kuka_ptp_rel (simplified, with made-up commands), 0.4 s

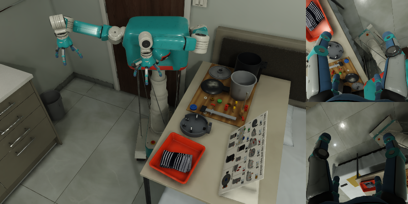R joints 54 104 -21 102 -66 116 114, 320 -497 449, 0 0 -100, 0 100 0, 126, tips 0 -73 123, 72 0 123, 0 72 123, -72 0 123. L joints 109 23 -67 76 -73 101 -10, 416 -28 401, 0 0 -100, 2 -100 0, 126, tips 0 71 123, 71 0 123, 0 -71 123, -71 0 123. Torso joints 495. Base. Camera 1489 117 1239, -71 -8 -70, -8 100 -3

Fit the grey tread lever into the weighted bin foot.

R: PTP_REL {A1 -0.50, A2 0.40, A3 -0.07, A4 0.02, A5 0.11, A6 -0.53, A7 -0.41}
L: PTP_REL {A1 -6.97, A2 13.74, A3 -2.29, A4 20.19, A5 -0.95, A6 -5.24, A7 7.72}
L: GRIP(96.0)
L: SET_thumb({thumb_x 0.0, thumb_y -9.5, thumb_z 0.3})
L: SET_index({index_x -14.8, index_y 0.0, index_z 0.4})
L: SET_middle({middle_x 0.0, middle_y 14.8, middle_z 0.4})
L: SET_ring({ring_x 14.8, ring_y 0.0, ring_z 0.4})
SET_torso({t1 0.9})
